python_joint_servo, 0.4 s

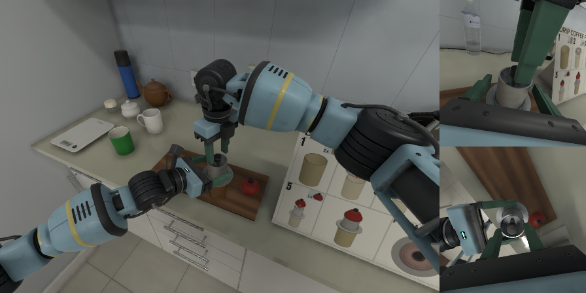R joints 97 7 -79 70 -96 99 18, 511 -4 1071, -1 0 -100, 71 -71 0, 46. L joints 53 34 -62 107 -146 23 19, 511 -4 1019, 58 -78 -24, -81 -59 0, 86. Torso joints 507. Base. Camera 112 -2 1441, 76 -2 -65, -2 -100 0
right.servo_j([1.694, 0.115, -1.387, 1.228, -1.677, 1.725, 0.317])
right.gripper.move(0.046)
left.servo_j([0.922, 0.592, -1.085, 1.870, -2.540, 0.398, 0.326])
left.gripper.move(0.086)
torso.move(0.507)
base.move(0.000, 0.000, 0.000)

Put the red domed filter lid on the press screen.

right.servo_j([1.703, 0.116, -1.382, 1.229, -1.671, 1.733, 0.313])
left.servo_j([0.916, 0.608, -1.080, 1.890, -2.539, 0.400, 0.327])
